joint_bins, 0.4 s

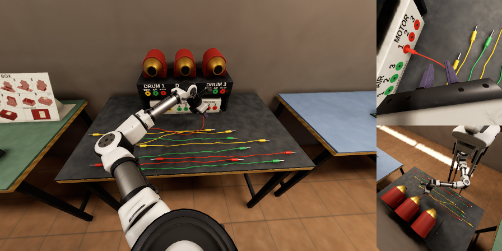R joints -42 83 79 94 -87 -71 6, 842 -130 895, 27 -42 -87, -83 -56 1, 27. Torso joints 584. Base. Head -4 44. Camera 252 -5 1379, 72 -5 -69, -6 -100 0

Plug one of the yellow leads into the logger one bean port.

120 121 125 127 103 114 192 63 128 128 128 128 128 128
